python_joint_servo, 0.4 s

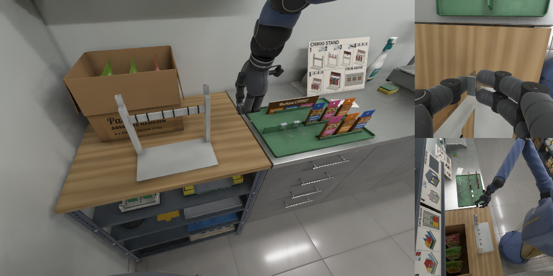R joints 132 20 -112 121 -58 14 -19, 654 62 208, 25 15 -96, -81 -51 -29, 9, tips 0 -32 177, 15 0 172, -15 -1 171. Torso joints 644. Base. Camera 134 22 553, 68 22 -70, 31 -95 0
arm.servo_j([2.296, 0.346, -1.953, 2.110, -1.010, 0.238, -0.338])
arm.gripper.move(0.009)
arm.move_thumb(0.000, -0.032, 0.177)
arm.move_index(0.015, 0.000, 0.172)
arm.move_middle(-0.015, -0.001, 0.171)
torso.move(0.644)
base.move(0.000, 0.000, 0.000)

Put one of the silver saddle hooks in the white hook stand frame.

arm.servo_j([2.359, 0.243, -1.845, 2.088, -1.034, 0.350, -0.216])
arm.gripper.move(0.000)
arm.move_thumb(0.000, -0.027, 0.176)
arm.move_index(0.015, -0.004, 0.170)
arm.move_middle(-0.015, -0.004, 0.170)
